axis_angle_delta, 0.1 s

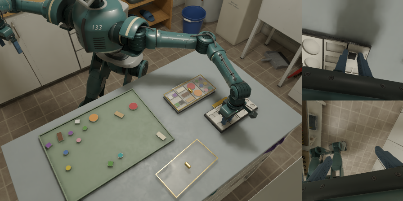R 310 -367 170, 0 0 -100, 0 -100 0, 110. L 132 734 43, 0 0 -100, 88 -48 0, 25. Base. Camera 812 702 958, -54 -28 -79, -47 88 0

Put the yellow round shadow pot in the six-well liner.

right position: 0.0 0.0 0.0
left position: 1.2 -1.2 1.8; gripper: 3.2
base: 0.0 0.0 0.0
